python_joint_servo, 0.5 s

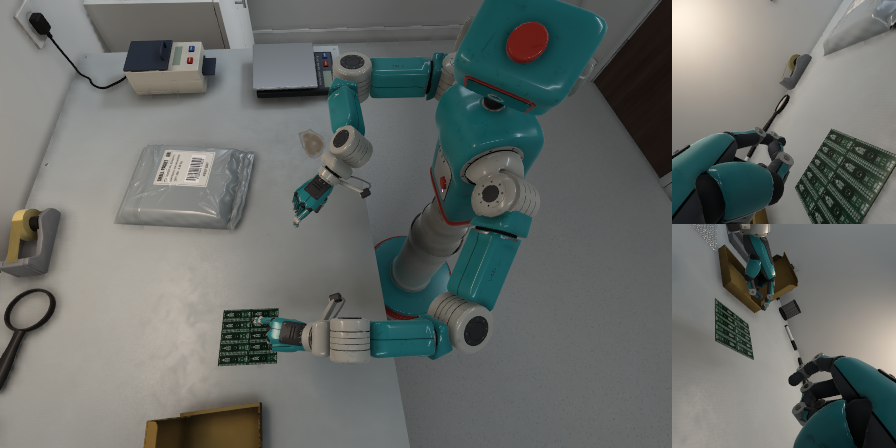R joints 96 15 -85 104 -141 61 -125, 399 101 112, 32 15 -94, 67 66 33, 34, tips 10 0 73, 10 61 74, 4 29 49, -6 27 44, -14 26 40. L joints 43 53 -10 83 69 -55 -17, 466 302 73, 34 -9 -94, -90 24 -35, 0, tips 22 -51 62, 19 -72 80, 4 -27 42, -7 -25 39, -15 -25 36. Torso joints 215. Camera 399 421 687, -9 -47 -88, -99 11 4
right.servo_j([1.670, 0.258, -1.485, 1.815, -2.452, 1.067, -2.188])
right.gripper.move(0.034)
right.move_thumb(0.010, 0.000, 0.073)
right.move_index(0.010, 0.061, 0.074)
right.move_middle(0.004, 0.029, 0.049)
right.move_ring(-0.006, 0.027, 0.044)
right.move_little(-0.014, 0.026, 0.040)
left.servo_j([0.753, 0.934, -0.180, 1.450, 1.212, -0.968, -0.290])
left.gripper.move(0.000)
left.move_thumb(0.022, -0.051, 0.062)
left.move_index(0.019, -0.072, 0.080)
left.move_middle(0.004, -0.027, 0.042)
left.move_ring(-0.007, -0.025, 0.039)
left.move_little(-0.015, -0.025, 0.036)
torso.move(0.215)

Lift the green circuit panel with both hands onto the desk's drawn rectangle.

right.servo_j([1.669, 0.258, -1.485, 1.812, -2.451, 1.065, -2.190])
right.gripper.move(0.035)
right.move_middle(0.005, 0.029, 0.049)
left.servo_j([0.675, 1.028, -0.110, 1.629, 1.227, -1.019, -0.156])
